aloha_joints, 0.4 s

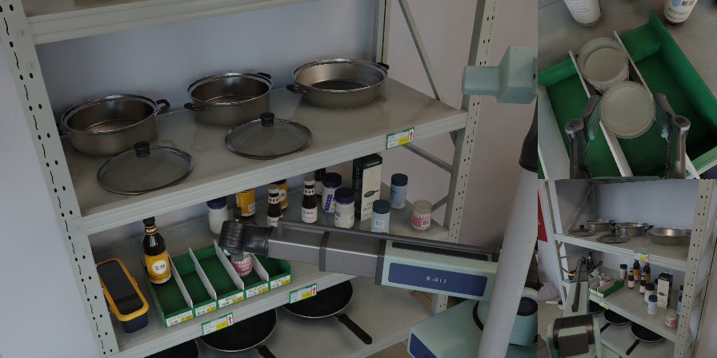R joints -48 91 118 117 -41 -81 77, 650 451 86, 60 -30 -74, -44 -90 0, 61. Torso joints 628. Base. Camera -533 889 1075, 78 -36 -51, -44 -89 -5
[-0.843, 1.595, 0.118, 0.117, -0.717, -1.407, 1.349, 0.64, 0.628, 0.000, 0.000, 0.000]

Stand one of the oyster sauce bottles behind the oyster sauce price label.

[-0.851, 1.606, 0.118, 0.116, -0.717, -1.422, 1.348, 0.79, 0.628, 0.000, 0.000, 0.000]
